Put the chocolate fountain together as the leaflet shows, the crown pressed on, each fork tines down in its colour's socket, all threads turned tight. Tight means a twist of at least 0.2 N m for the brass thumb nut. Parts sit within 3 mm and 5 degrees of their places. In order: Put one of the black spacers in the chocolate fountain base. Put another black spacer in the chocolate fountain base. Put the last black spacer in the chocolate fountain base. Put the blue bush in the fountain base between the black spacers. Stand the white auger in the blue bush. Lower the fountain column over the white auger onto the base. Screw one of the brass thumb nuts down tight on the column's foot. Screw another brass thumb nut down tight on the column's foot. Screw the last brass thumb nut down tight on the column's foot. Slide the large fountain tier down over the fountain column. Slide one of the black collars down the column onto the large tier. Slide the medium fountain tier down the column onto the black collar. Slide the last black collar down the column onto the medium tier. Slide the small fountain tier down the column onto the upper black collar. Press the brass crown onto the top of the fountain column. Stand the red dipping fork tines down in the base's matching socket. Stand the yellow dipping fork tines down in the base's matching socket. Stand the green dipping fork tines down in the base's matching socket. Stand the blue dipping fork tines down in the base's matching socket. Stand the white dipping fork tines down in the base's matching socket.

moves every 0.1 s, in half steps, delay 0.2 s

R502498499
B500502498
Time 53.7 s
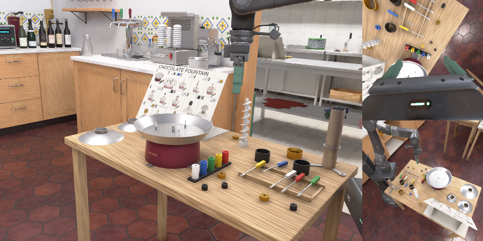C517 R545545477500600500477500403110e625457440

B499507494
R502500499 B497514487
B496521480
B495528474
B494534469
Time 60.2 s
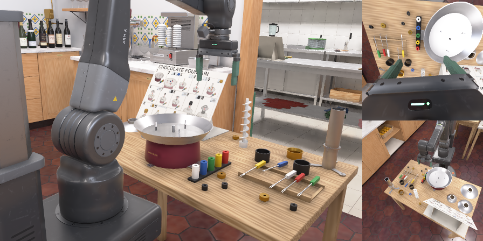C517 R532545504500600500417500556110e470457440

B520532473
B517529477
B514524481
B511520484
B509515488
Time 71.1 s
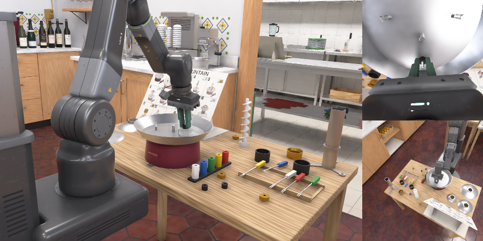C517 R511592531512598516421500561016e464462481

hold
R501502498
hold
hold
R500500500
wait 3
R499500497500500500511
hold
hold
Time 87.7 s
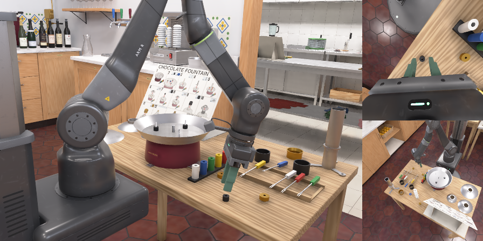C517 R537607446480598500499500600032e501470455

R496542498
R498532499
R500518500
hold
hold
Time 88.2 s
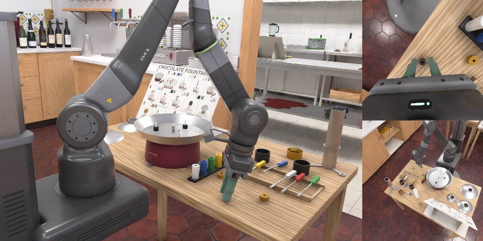C517 R537615446480598500499500600032e507475456

R497498501500500500468
R497498501
hold
hold
hold
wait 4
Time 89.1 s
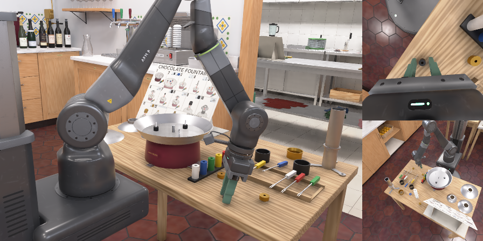C517 R537615446480598500499500600026e508475456

hold
R497494501
R495470504
R493444510500496500500
R482428529499488502500
R470424547501482503500
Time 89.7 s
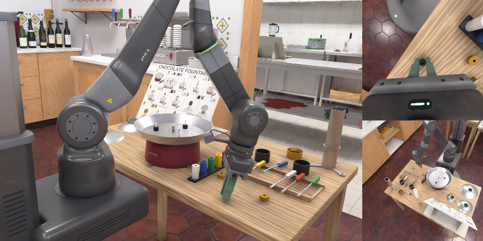C517 R537613446480598500499500600017e506474456

R463426560501476503500
R460434565501472503500
R458442570499470502500
R456448574500470500500
R456448574502470501500
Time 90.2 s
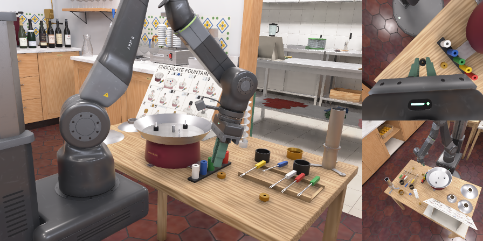C517 R530594459479598496480500598017e486463459

R456450574502468501500
R456450574502468501500
R455452576503468499500
R456462578503470499500
R454476582500472500500
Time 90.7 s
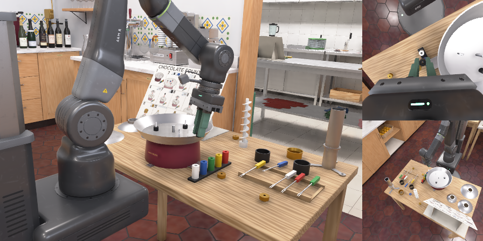C517 R518580479482598490452500588017e467457461

R455500580500476500500
R459522571502480501500
R474540548503488499500
R489546521
R497530505502500501500
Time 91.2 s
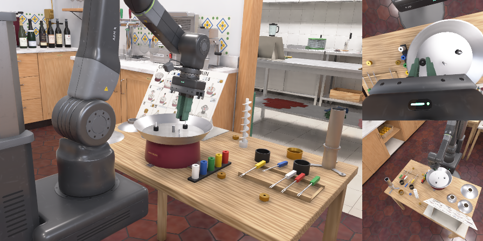C517 R506576500486598486432501573017e460457466

hold
hold
R498500499
hold
R499504497502500496500
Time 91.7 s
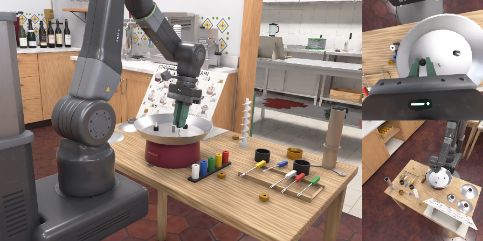C517 R504582503486598486431500572017e463458471

R500508496506500494500
R499510497506500494500
R498510499504500497500
R496510498
R497510496501500498500
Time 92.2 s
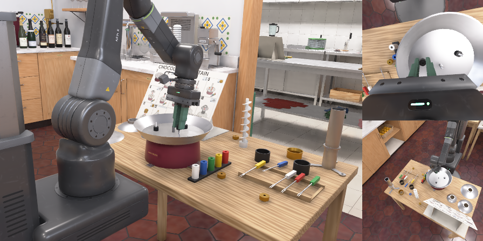C517 R504584503489599489431500572017e462458470

R496510495
R496512495
R496514495
R496514495
R496512495498500504500
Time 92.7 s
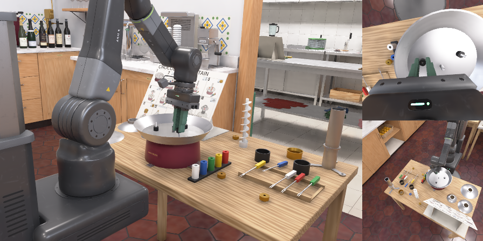C517 R504587503490599490431500572017e463458471

R495512497
R496512498495500504500
R496510498494500506500
R498512499494500506500
R498510499
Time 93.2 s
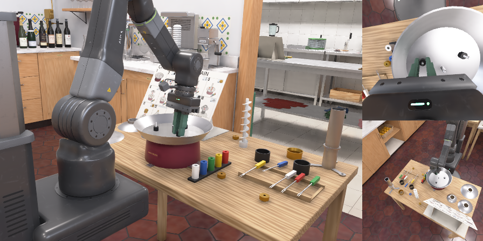C517 R504590503488599488430500572017e465460474

R498506499
hold
hold
R498500499500500500510
hold
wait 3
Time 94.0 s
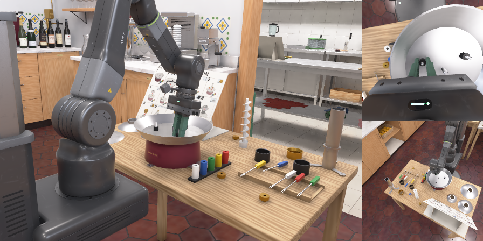C517 R504592503486598486430500572017e467461477

hold
R501482498
R501450498
R519430503500502500515
R547426509499502502500
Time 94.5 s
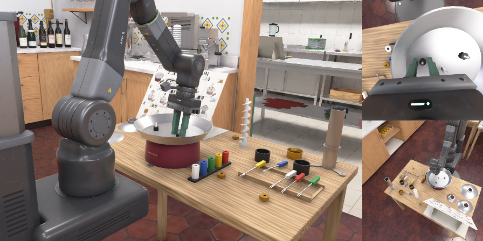C517 R504589503486598486430500572027e467461476

R575444517495502504500
R593470521495504504500
R603492524495504504500
R606500523495502504500
R606510523496502503500
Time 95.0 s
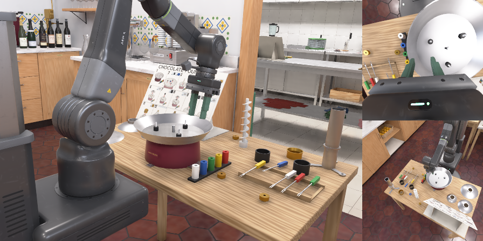C517 R522575507483597484432500574042e470461473

R604520522496502503500
R601530520
R597538518500502500500
R594544519500502500500
R592550522
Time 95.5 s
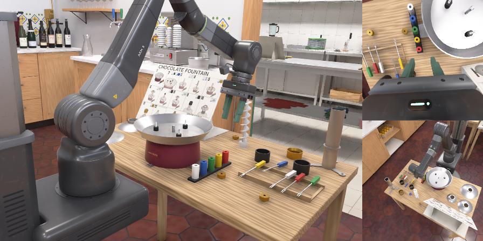C517 R550580513479596482434500575042e491473486

R588554531499504502500
R581554539497506501500
R573556551496510503500
R563558561496514503500
R550556563498514504500
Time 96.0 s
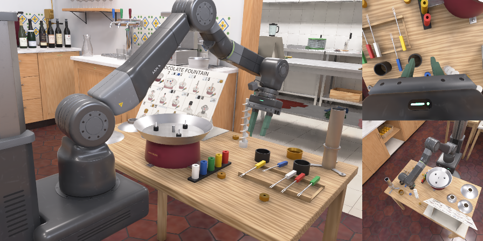C517 R575594522477595481437500577042e512495496

R535544557498514504500
R519528540499510502500
R506512519
hold
hold
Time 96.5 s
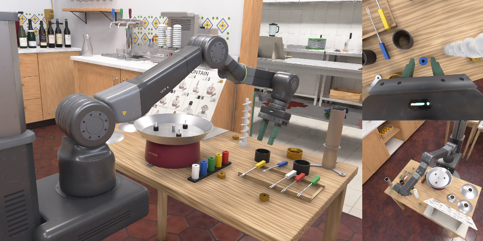C517 R586607536471594481446500584042e524521506

hold
R498498499
hold
R499496497
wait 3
R498520499
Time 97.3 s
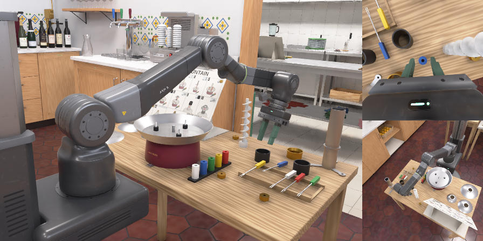C517 R586606536471594482446500584042e524522506

R499540497500502500500
R499542497
R498530499
R498518499
hold
hold
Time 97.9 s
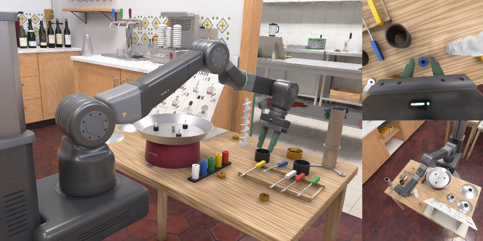C517 R586614535471594482447500584042e525526507

R497496501500500500460
R497498501500500500460
R498498499500500500460
hold
R498498499500500500460
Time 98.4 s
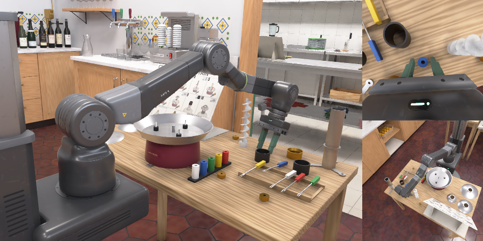C517 R586615535471594482446500584042e525527507

hold
R496494498
R492470493
R485442485
R472424467499500502500
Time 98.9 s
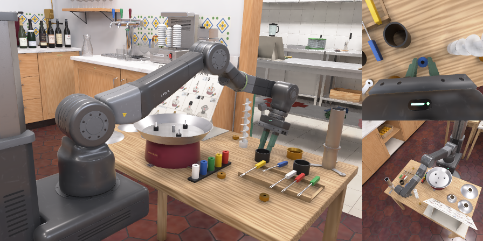C517 R586615535471594482446500584026e525526507

R459420453496502503500
R450420450
R442422451498500504500
R432430457498496504500
R422438467499492502500
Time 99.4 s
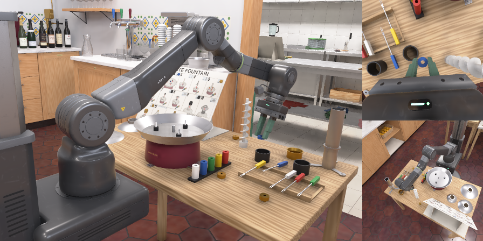C517 R578596526470593481447500585026e518505500

R409450478499490502500
R403460486500488500500
R400468492500486500500
R398470495500484500500
R399474498500484500500
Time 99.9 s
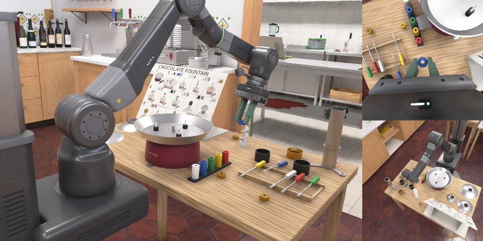C517 R556582518470593478441500581026e501483492

R399474498501484498500
R397474497501484498500
R397474497500484500500
R399482498502486501500
R399494498502486501500
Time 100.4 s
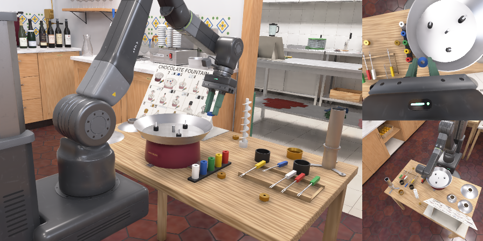C517 R528574517475594475430501571026e481469486

R405518499502488501500
R418540501500490500500
R446552503500494500500
R472550501
R491530500
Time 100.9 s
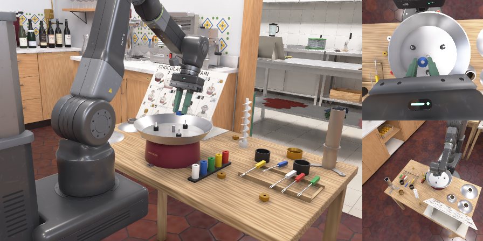C517 R503577517479594472421500562026e466463482

R498510499503500499500
hold
hold
hold
hold
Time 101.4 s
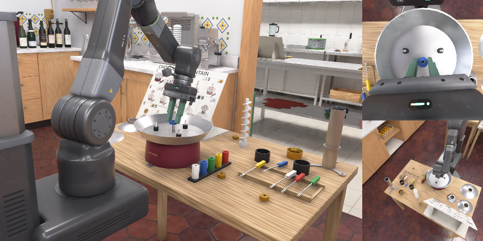C517 R499584518479594473421500561026e466464485

hold
R501500498
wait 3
R499500497
R499506497
R498510499
R498510499
R499508497
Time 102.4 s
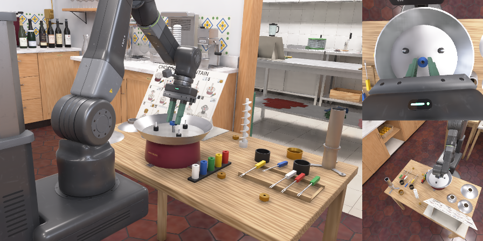C517 R499585518479594473421500561026e467464486

R499508497
R499510497
R499510497
R499510497
R499510497
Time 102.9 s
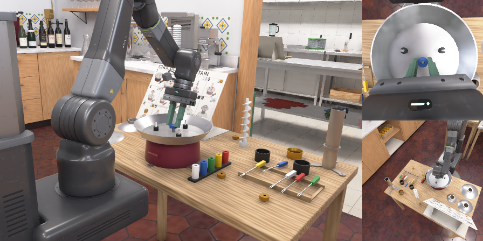C517 R499588518479594473421500561026e467465487

R499510497
R499510497
R499510497
R499508497
R499506497
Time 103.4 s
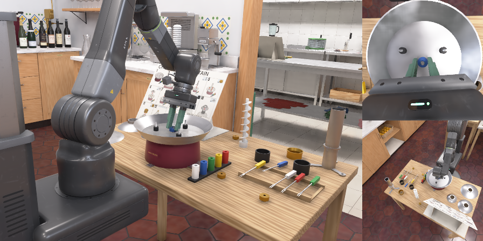C517 R499591518479594473421500561026e469466489

hold
hold
R499500497500500500511
hold
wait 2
R500494500
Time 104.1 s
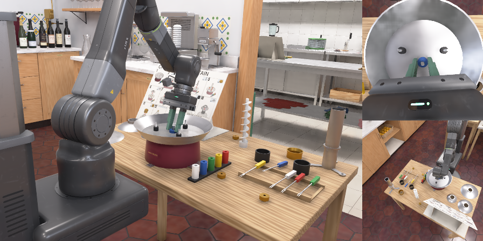C517 R499592518479594473421500561033e469467490

R502468501
R510440503500500500515
R537428515504504497500
R564432528506508494500
R583442536507510495500
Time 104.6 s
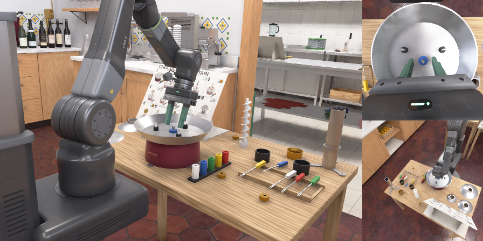C517 R500585518479594473421500561052e467465486

R588450538508510493500
R595456540509508491500
R596462540511506488500
R598468541514506487500
R597470543514506487500
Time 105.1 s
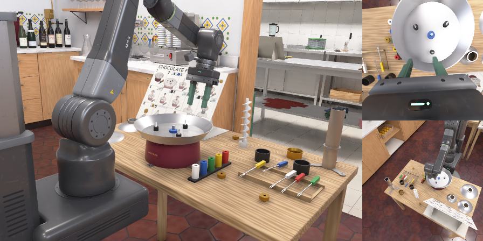C517 R522570528483597481426500567052e473466485

R599478544514506487500
R599484544511508488500
R600492547511510488500
R597500548510510490500
R579506543507508490500
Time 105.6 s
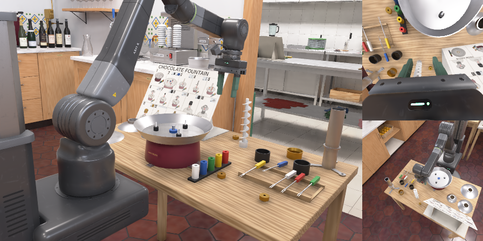C517 R549563540493600494430500572052e485472491

R562508533506508494500
R533504518505504496500
R509502505
hold
hold
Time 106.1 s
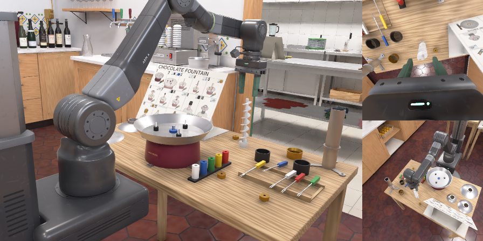C517 R569564550499600500436500577052e496483498

hold
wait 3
R496498500
hold
R498498499
hold
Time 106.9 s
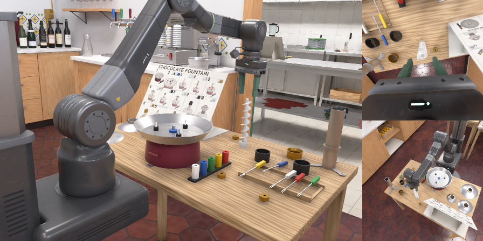C517 R569564550500600500435500576052e496483498

R499510497
R499532497
R499548497
R499550497
R499544497
